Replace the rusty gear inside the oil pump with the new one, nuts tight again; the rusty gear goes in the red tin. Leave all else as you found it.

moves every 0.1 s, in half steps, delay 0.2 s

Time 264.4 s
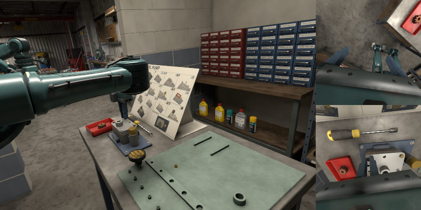C519 R457577441500600500556500417009e484519370 L356544456500600499582500442110e284510445

R502502500500624500500
R502502500500624500500
R502502500500624498500
R502502498500624498500
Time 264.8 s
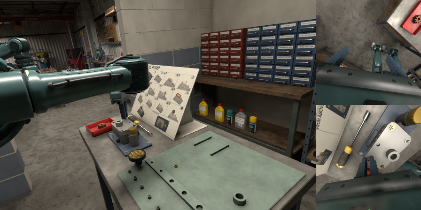C519 R457577441500600500470500405009e484519370 L356544456500600499582500442110e284510445

R502502498500624500500
R502502498500624500500
R502502498500624500500
R502502498500624500500
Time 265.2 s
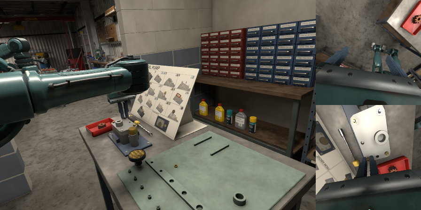C519 R457577441500600501407500464009e484519370 L356544456500600499582500442110e284510445

R502502498500624500500
R502502498500624500500
R500502498500624500500
R500502500500624500500
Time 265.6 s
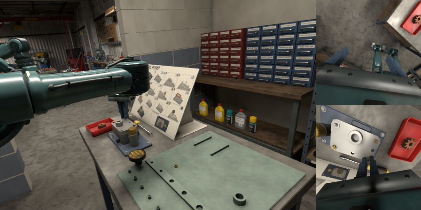C519 R457577441500600501414500551009e484520370 L356544456500600499582500442110e284510445

R500502500500624500500
R500502500500622500500
R500502500500608500500
R500502500500586500500
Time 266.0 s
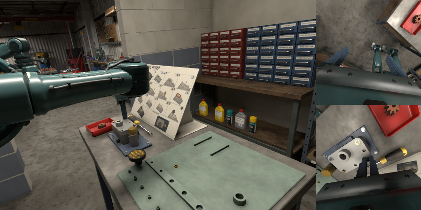C519 R457577441500600501486499599009e484521370 L356544456500600499582500442110e284510445

R500502500500552500500
hold
hold
hold
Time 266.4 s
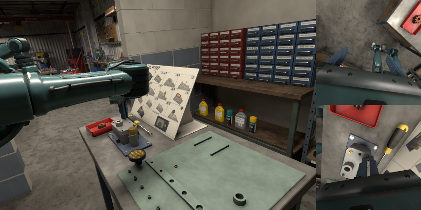C519 R457577441501600501537499593009e483522370 L356544456500600499582500442110e284510445

R500502500500500500510
R500502500500500500508
hold
hold
R500500500500472500500
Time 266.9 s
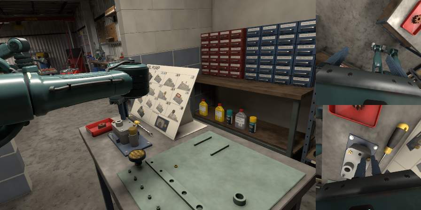C519 R457578441501600500537499593017e483522370 L356544456500600499582500442110e284510445

R500500500500424500500
R500498500500390500500
R500498500498378500500
R500500500498376500500
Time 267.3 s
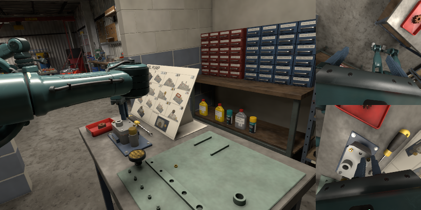C519 R457578441501600501514499599017e483522370 L356544456500600499582500442110e284510445

R500500500500376500500
R500498500500376500500
R500498500500376500500
R500500500500378500500
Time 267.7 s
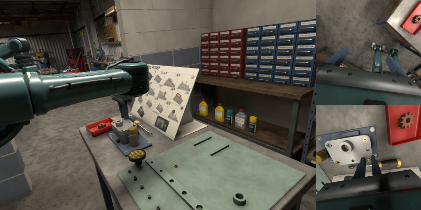C519 R457577441500600500432500573017e483521370 L356544456500600499582500442110e284510445

R500500500500376500500
R500500500500376500500
R500500502500376500500
R500500500498376500500
